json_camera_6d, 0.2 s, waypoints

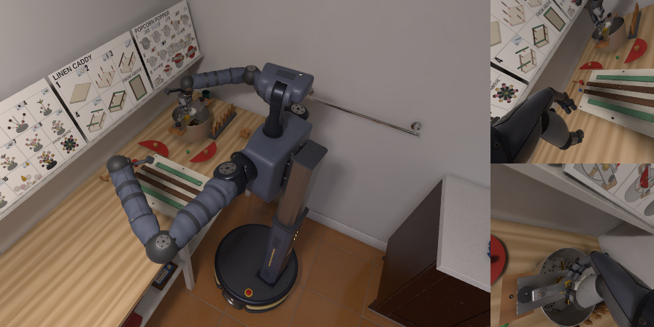R -324 -288 1634, 5 76 64, -43 -56 70, 18, tips 14 31 123, 24 64 124, 6 65 124, -10 42 56, -22 42 51. L -454 59 1200, -7 66 75, 38 71 -59, 41, tips 16 -19 124, 24 -75 125, 6 -75 125, -10 -41 66, -21 -39 60. Base. Camera 2090, 7 -66 -75
{"right": {"position": [-0.324, -0.288, 1.634], "rotation": [-0.901, 0.315, -0.300, -0.431, -0.564, 0.704], "gripper": 0.018, "thumb": [0.014, 0.031, 0.123], "index": [0.024, 0.064, 0.124], "middle": [0.006, 0.065, 0.124], "ring": [-0.010, 0.042, 0.056], "little": [-0.022, 0.042, 0.051]}, "left": {"position": [-0.454, 0.059, 1.200], "rotation": [0.921, -0.249, 0.300, 0.385, 0.710, -0.590], "gripper": 0.041, "thumb": [0.016, -0.019, 0.124], "index": [0.024, -0.075, 0.125], "middle": [0.006, -0.075, 0.125], "ring": [-0.010, -0.041, 0.066], "little": [-0.021, -0.039, 0.060]}, "base": [0.000, 0.000, 0.000]}

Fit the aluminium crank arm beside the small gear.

{"right": {"position": [-0.324, -0.288, 1.634], "rotation": [-0.900, 0.316, -0.301, -0.433, -0.565, 0.702], "gripper": 0.003, "thumb": [0.016, 0.038, 0.121], "index": [0.023, 0.065, 0.124], "middle": [0.006, 0.064, 0.123], "ring": [-0.010, 0.041, 0.060], "little": [-0.021, 0.041, 0.054]}, "left": {"position": [-0.454, 0.058, 1.199], "rotation": [0.921, -0.249, 0.300, 0.384, 0.710, -0.590], "gripper": 0.041, "thumb": [0.016, -0.019, 0.124], "index": [0.023, -0.075, 0.125], "middle": [0.006, -0.075, 0.125], "ring": [-0.010, -0.040, 0.065], "little": [-0.021, -0.039, 0.059]}, "base": [0.000, 0.000, 0.000]}
